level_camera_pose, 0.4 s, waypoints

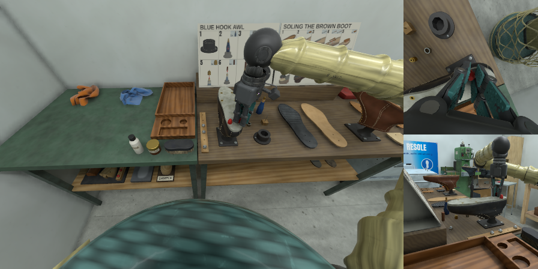R 151 342 384, 0 100 0, -68 0 -73, 13. Camera 501, 0 75 66, 100 0 0
R538586346500600500432500427013

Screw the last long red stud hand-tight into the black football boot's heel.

R538585346500600500414500448000
